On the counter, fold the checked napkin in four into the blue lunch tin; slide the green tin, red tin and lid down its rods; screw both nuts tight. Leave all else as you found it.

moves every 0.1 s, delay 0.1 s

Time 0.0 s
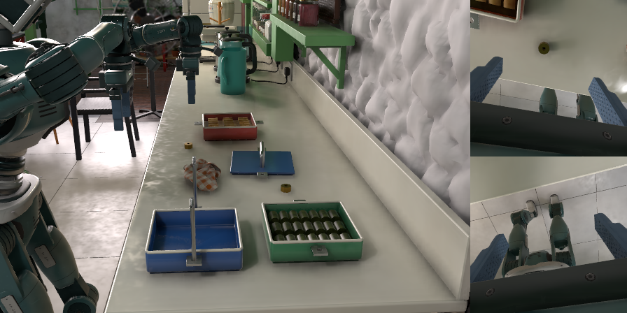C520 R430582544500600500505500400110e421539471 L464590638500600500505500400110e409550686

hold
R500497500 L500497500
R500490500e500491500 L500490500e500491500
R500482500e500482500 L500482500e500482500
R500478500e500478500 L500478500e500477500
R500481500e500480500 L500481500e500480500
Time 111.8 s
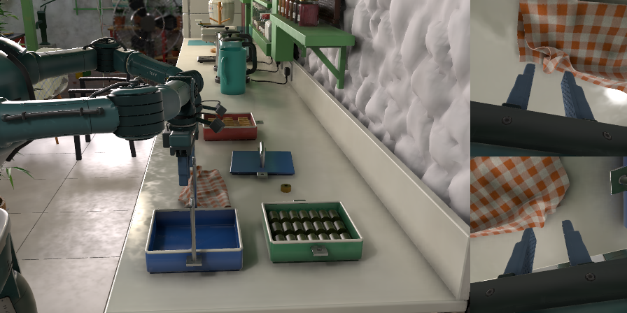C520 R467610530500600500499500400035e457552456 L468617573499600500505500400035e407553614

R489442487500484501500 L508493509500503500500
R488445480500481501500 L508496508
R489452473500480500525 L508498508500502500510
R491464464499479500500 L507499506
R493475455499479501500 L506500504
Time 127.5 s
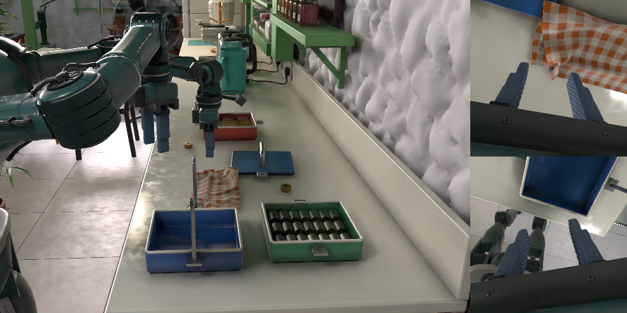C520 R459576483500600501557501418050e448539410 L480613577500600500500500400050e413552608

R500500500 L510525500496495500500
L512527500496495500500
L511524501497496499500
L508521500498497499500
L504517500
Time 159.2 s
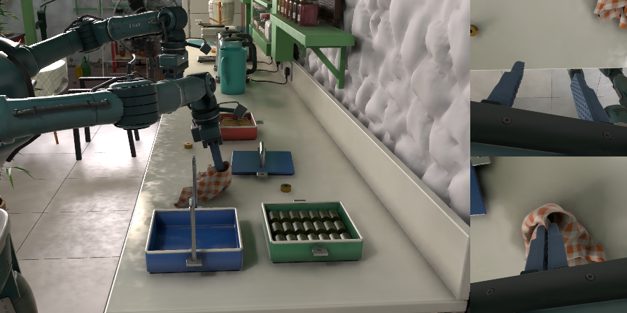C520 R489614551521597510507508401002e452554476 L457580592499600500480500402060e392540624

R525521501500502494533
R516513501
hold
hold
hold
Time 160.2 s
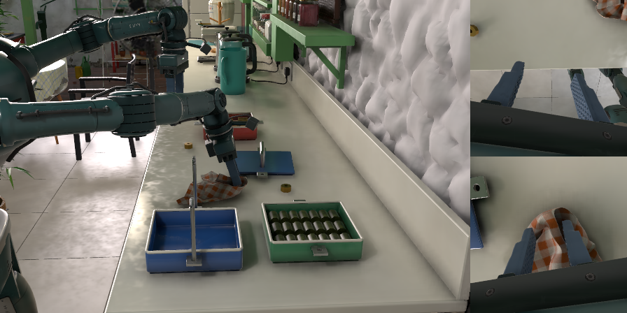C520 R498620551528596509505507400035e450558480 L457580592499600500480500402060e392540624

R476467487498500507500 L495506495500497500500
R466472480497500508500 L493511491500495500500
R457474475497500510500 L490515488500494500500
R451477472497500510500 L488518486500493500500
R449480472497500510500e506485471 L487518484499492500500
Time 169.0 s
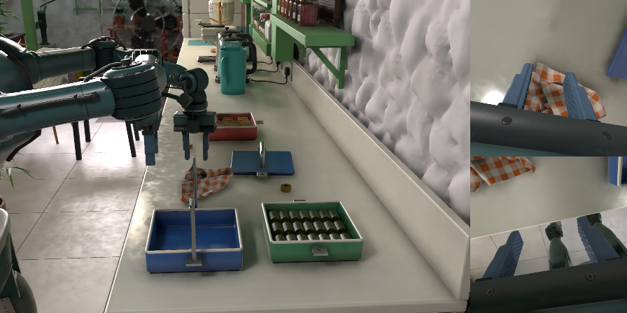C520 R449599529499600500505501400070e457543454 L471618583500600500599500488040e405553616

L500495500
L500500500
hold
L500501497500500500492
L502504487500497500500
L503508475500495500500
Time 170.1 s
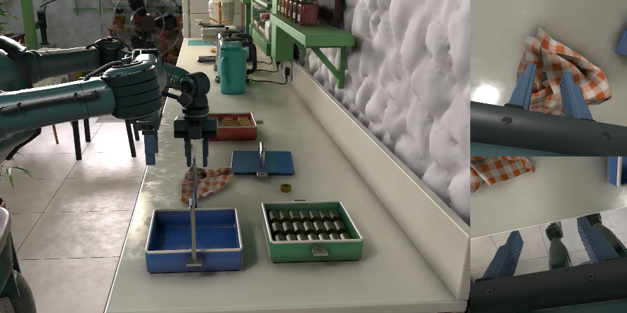C520 R449598529500600500505501400070e457542454 L472620571500600500600500497032e410553611

R500500500 L501515499
L500509500
hold
hold
L500500501500500500490
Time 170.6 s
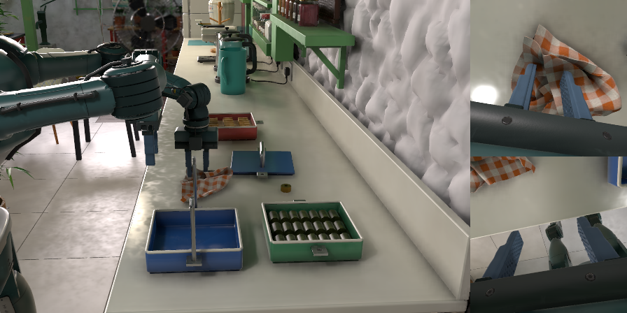C520 R449599529499600500505500400070e457542454 L472626570499600500600501498032e412556610

L500500501500500500490
L500500500500500500490
L500500500500500500490
L500500500500500500490
L500500500500500500494
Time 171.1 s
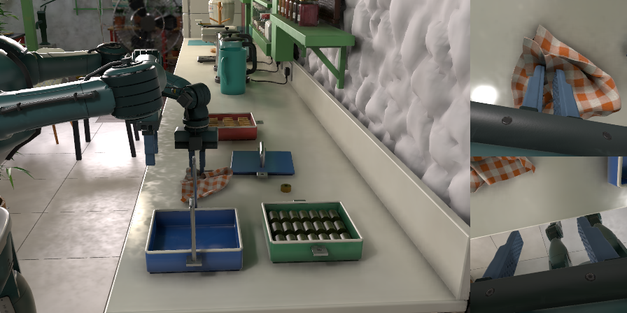C520 R449599529499600500505501400070e457542453 L472626570499600500600501498011e411556610

L500500500500500500494
hold
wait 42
L500499500
L503493497
L506487494
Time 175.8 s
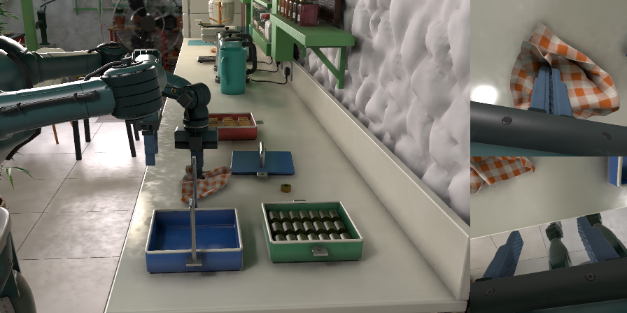C520 R449599529499600500505501400070e457542453 L472626570499600500600501498002e411556610

L510486490
L512490488
L515493486
L516496484
L517497482
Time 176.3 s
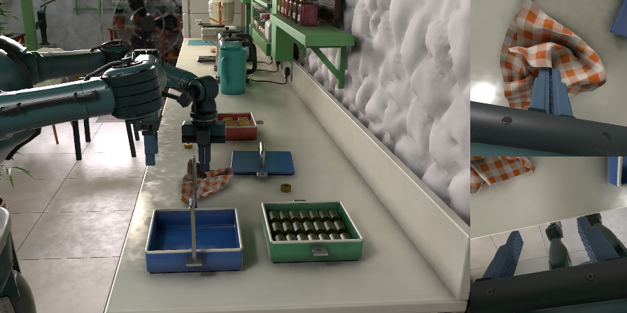C520 R449599529500600500505500400070e457542453 L478620564499600500600501498002e416554605

L516498484
L510498490
hold
hold
L500500500
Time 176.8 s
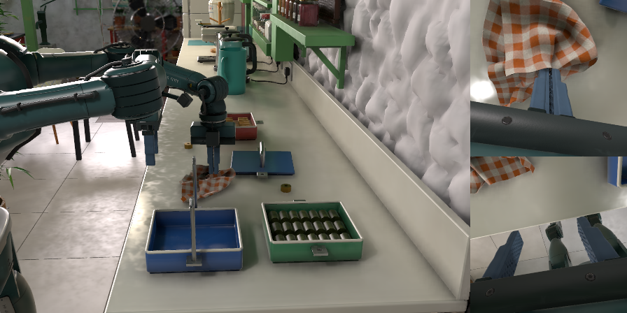C520 R449599529500600500505500400070e457542454 L484620558499600500600501498002e421554597

hold
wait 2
L506505499
L512509499500500500528
L510508499
hold
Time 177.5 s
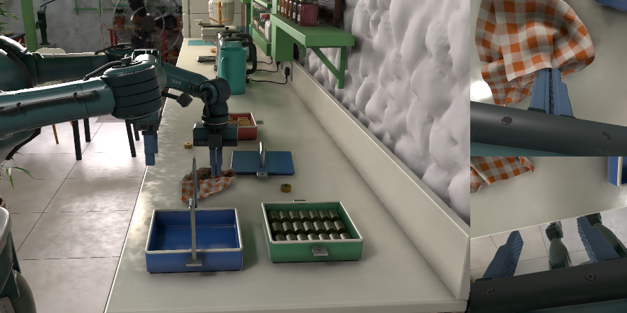C520 R449599529500600500505500400070e457542453 L486621558499600500600501498006e422555595

hold
hold
hold
L500498501
L499488502
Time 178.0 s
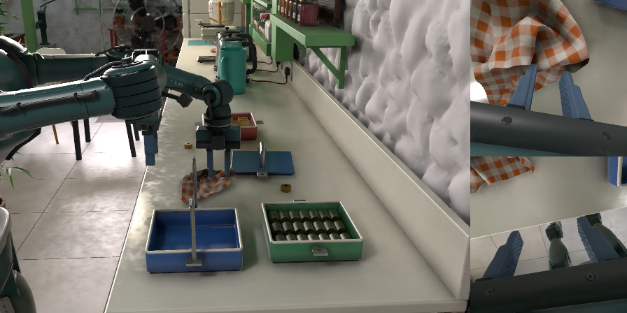C520 R449599529499600500505501400070e457542453 L487622558499600500600501498030e423556594

L498477503
L495474507
L491479513500501500500
L486485521500502500500
L481490527500503500500
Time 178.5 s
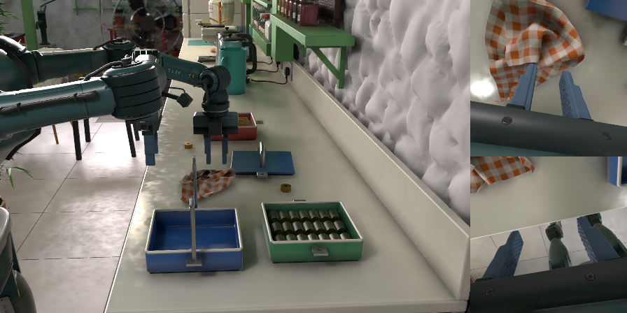C520 R449599528499600501505501400070e457542453 L485613561500600500600500498030e420551598

L478493531500503500500
R501502500500499500460 L477496532500503501506
R507511501500493500500 L476505531500504501500
R513521503500486500500 L476514528500505500500
R518527504500483500500 L481516520
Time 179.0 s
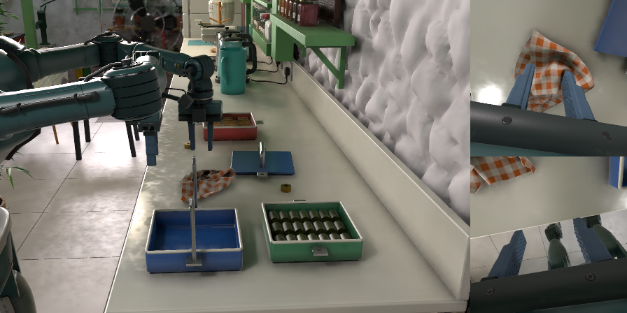C520 R450600529499600501509501400057e457544454 L474610577500600500600500492036e409550613

R521528505500484499500 L487512511500502501500
R523528505500485499500 L492509504
R522527505500486500500 L495507501
R514517503500492500500
R505506502500497499500 L499501500
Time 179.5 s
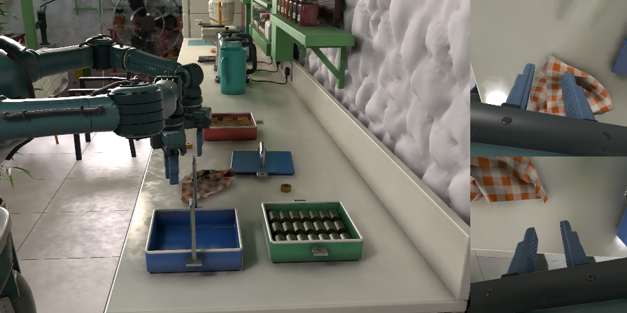C520 R461615531499600500537501407030e457552457 L467616582500600500599500488036e402552618

hold
hold
R503506501500500500497 L496491508500510500524
R506512502500500500497 L493483516500520500500e488489508
R507515503 L491479518500525500500
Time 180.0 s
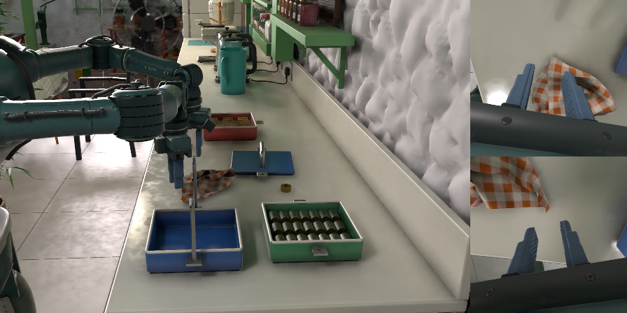C520 R463617532500600500540500408028e457554458 L466615583499600500599501483039e401552619

R507514503 L491480516500526500500
R507514503 L491481512500528500500
R506514503 L490484508500530500500
R505513502 L490486503500533500500
R503512501 L490489498500534501500
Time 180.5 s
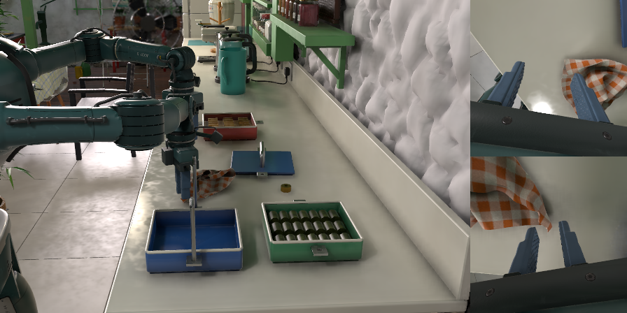C520 R466625534500600500540500408027e457558460 L461605591500600500578500438060e394548623

R502511501 L491493495500534501500
R501510501500500500473 L492495493500532500500
L495498495500520500500
R500502500
hold
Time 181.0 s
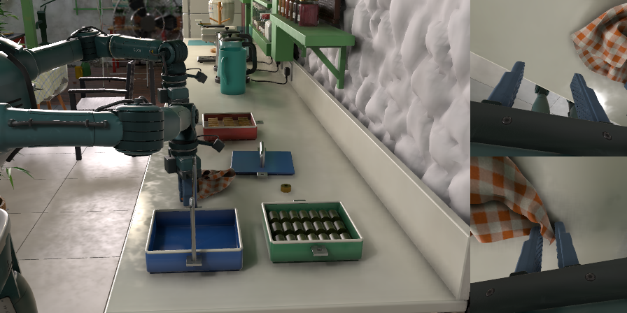C520 R467629534500600500539500408013e456561461 L457601589500600500535500406060e391547625

hold
hold
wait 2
R500501499
R498493498500502500500
R495483496500503500500
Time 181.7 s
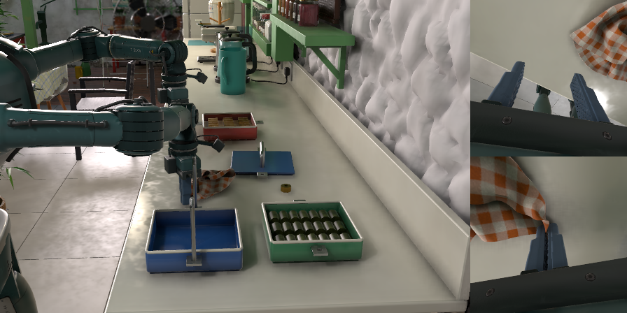C520 R467629534500600500539500408002e456561461 L457601589500600500535500406060e392547625

R493478493500503500500 L499499497500501500500
R491478491500503500500 L498500493500502500520
R488481487500504501500 L497500487500503500500
R486482484500504501500 L495501482500504500500
R483485481500503500500e502486480 L494501476500506500500e506496496
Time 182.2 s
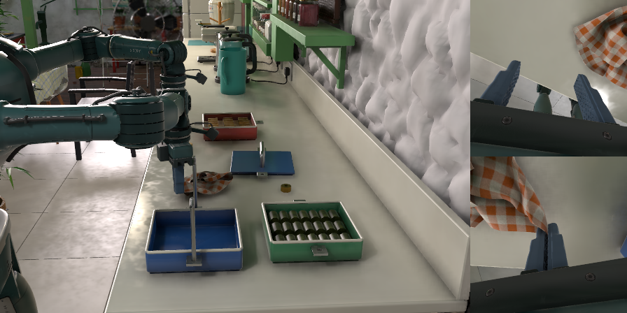C520 R463620530500600501534501406002e457556455 L456601586500600500532500405074e392547624

R482486478499503500500 L493502472500507500500
R481487477499504501500 L493501471500507500500
R481486478500504501500 L493502471500507500500
R481486478500503500500 L493502471500507500500
R482487479500503500500 L492502473500506500500
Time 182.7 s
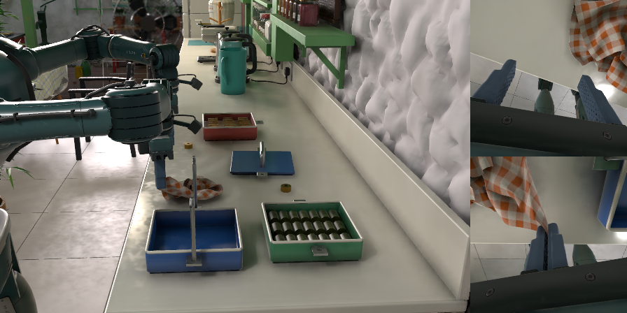C520 R454612519500600501528501404002e458550444 L453602572500600500521500402080e397546622

R488492486 L495501483
hold
L500500500
hold
hold
